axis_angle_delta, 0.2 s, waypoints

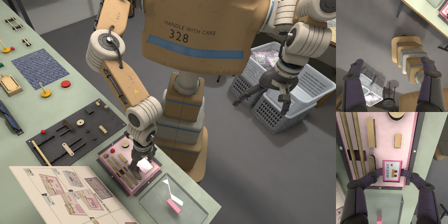R 444 -107 23, 0 0 -100, -83 55 0, 46, tips 0 -31 147, 0 32 147. L 299 234 290, 0 0 -100, 0 -100 0, 126, tips 0 75 146, 0 -74 147. Base. Camera 748 -13 757, -61 -5 -79, -18 98 8

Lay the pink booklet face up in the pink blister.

right position: 0.0 0.0 0.0; gripper: 4.7; thumb: 0.0 -0.2 0.0; index: 0.0 0.0 0.0
left position: 0.0 0.0 0.0; rotation: 0.73 -0.69 0.04 0.1
base: 0.0 0.0 0.0
